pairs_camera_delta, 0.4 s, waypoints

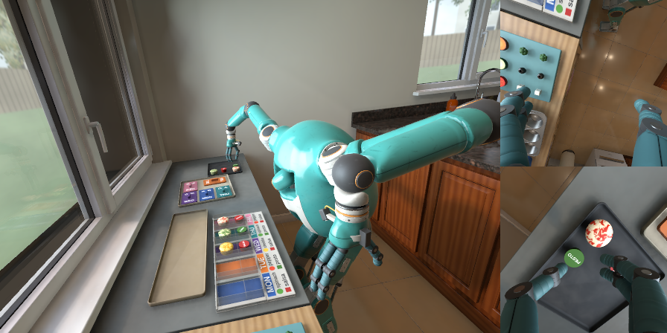R -118 -55 1728, 7 95 29, -58 28 -77, 47, tips 0 -33 145, 12 32 147, -12 32 147. L 211 232 516, 11 94 33, 91 -22 34, 126, tips 0 83 141, 12 -82 142, -12 -82 142. Base. Camera 604, -9 -94 -34

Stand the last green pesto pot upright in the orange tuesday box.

R: position x=+1 y=-8 z=+21 rotation rx=+0.9 ry=+2.2 rz=+1.1 grip=+1 thumb thumb_x=+0 thumb_y=+0 thumb_z=+0 index index_x=+0 index_y=+0 index_z=+1 middle middle_x=+0 middle_y=+0 middle_z=+1 | L: position x=+0 y=+0 z=+0 rotation rx=+0.0 ry=+0.0 rz=-0.1 thumb thumb_x=+0 thumb_y=+0 thumb_z=+1 index index_x=+0 index_y=-1 index_z=+0 middle middle_x=+0 middle_y=-1 middle_z=+0 | base forward=+0 left=+0 turn_left=+0.0
